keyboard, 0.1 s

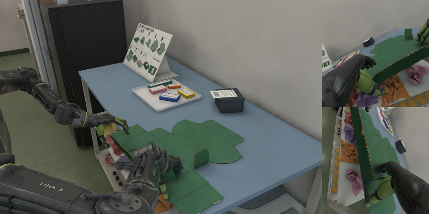R 4 664 686, 25 97 -3, 18 -2 98, 96, tips 15 -13 123, 20 106 124, 3 106 125, -13 107 122, -27 101 104. L -195 637 916, 44 90 -5, -80 37 -47, 77, tips 15 -1 124, 21 -93 125, 4 -93 125, -12 -94 122, -28 -95 107. Base. Camera 1437, -2 48 88, 100 3 0

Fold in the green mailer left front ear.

L> d1 f1 w1
